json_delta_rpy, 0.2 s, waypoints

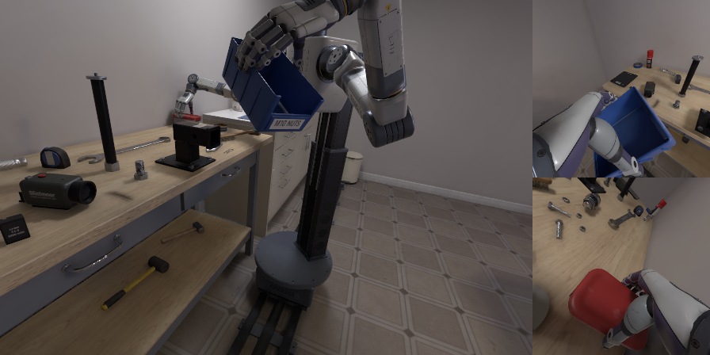R 500 -636 944, 4 -4 -100, 70 71 0, 94, tips 14 -13 122, 21 95 126, 4 95 125, -13 96 122, -27 91 108. L 465 494 1240, 16 -47 -87, -98 -21 -7, 96, tips 16 20 120, 21 -112 120, 4 -110 124, -12 -110 121, -28 -101 104. Base. Camera 676 970 1229, -39 -83 -39, -92 39 8

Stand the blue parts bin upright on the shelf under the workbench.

{"right": {"position": {"x": 0.0, "y": 0.0, "z": -14.0}, "rotation": {"roll": 0.4, "pitch": 0.8, "yaw": 0.2}, "grip": 0.82, "thumb": {"thumb_x": 2.3, "thumb_y": 44.1, "thumb_z": 4.1}, "index": {"index_x": -1.0, "index_y": -20.0, "index_z": 1.0}, "middle": {"middle_x": -0.3, "middle_y": -12.4, "middle_z": 0.3}, "ring": {"ring_x": 0.1, "ring_y": -3.9, "ring_z": 0.0}, "little": {"little_x": 0.0, "little_y": -0.4, "little_z": 0.0}}, "left": {"position": {"x": 2.4, "y": -2.3, "z": 0.8}, "rotation": {"roll": -0.4, "pitch": 0.1, "yaw": 0.2}, "thumb": {"thumb_x": -4.5, "thumb_y": -21.1, "thumb_z": 4.4}, "index": {"index_x": -1.1, "index_y": 23.7, "index_z": 5.9}, "middle": {"middle_x": 1.2, "middle_y": 17.7, "middle_z": 1.5}, "ring": {"ring_x": 0.9, "ring_y": 14.7, "ring_z": 3.8}, "little": {"little_x": 0.6, "little_y": -1.0, "little_z": -0.6}}, "base": {"forward": 0.3, "left": 0.2, "turn_left": 0.0}}
